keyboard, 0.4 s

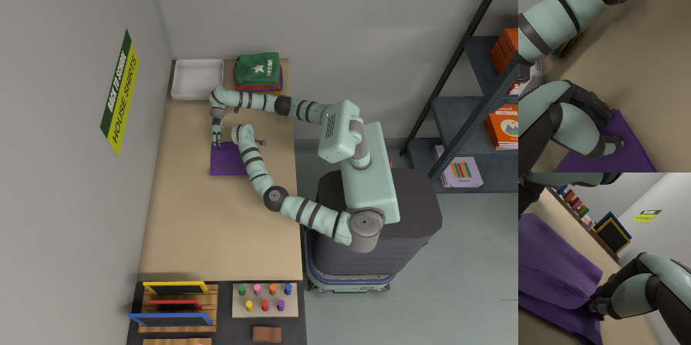R -193 1298 922, -6 89 -46, -10 -46 -88, 0, tips 14 33 105, 18 39 104, 4 40 106. L -65 1313 931, 0 100 -8, 0 -8 -100, 22, tips 13 -22 104, 18 -57 105, 4 -57 105. Base. Camera 2129, -1 86 52, 100 1 0

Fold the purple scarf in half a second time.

R> a1 r2 w9 i2 l1 L> z2
